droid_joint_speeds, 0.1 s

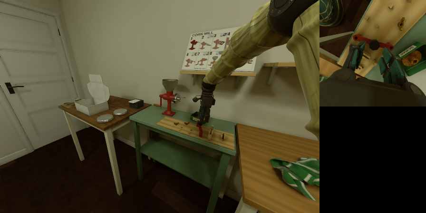R joints 151 -2 -3 88 3 -63 94, 794 -230 966, 0 0 -100, 99 -12 0, 48. Torso joints 396. Camera 143 7 1284, 93 7 -36, 8 -100 0

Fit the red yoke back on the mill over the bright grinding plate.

[-0.02, -0.07, 0.02, 0.13, 0.08, 0.25, 0.09, 0.57, 0.001]
